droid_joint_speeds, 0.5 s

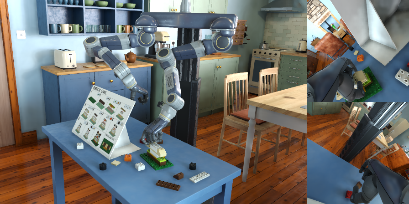R joints 64 77 -119 113 104 -73 -100, 234 -183 187, 0 0 -100, -81 59 0, 26, tips 16 19 107, 16 76 108, 6 44 74, -10 40 66, -21 39 60. L joints -76 68 128 85 -19 -48 -99, 423 -35 66, 0 1 -100, -73 68 1, 16, tips 17 -25 107, 17 -66 108, 6 -45 62, -10 -43 56, -22 -42 51. Torso joints 667. Base. Camera 1590 371 641, -91 -31 -28, -34 94 3

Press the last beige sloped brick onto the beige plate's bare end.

[0.00, 0.00, 0.00, -0.01, 0.01, 0.00, 0.00, 0.73, 0.000, 0.000, 0.000, 0.000, 0.000, 0.000, 0.000, 0.000, 0.000, 0.000, 0.000, 0.000, 0.000, 0.000, 0.000, 0.02, -0.06, 0.01, -0.07, 0.04, 0.03, -0.01, 0.99, 0.000, 0.000, 0.000, 0.000, 0.000, 0.000, 0.000, 0.000, 0.000, 0.000, 0.000, 0.000, 0.000, 0.000, 0.000, 0.000, 0.000, 0.000, 0.000]
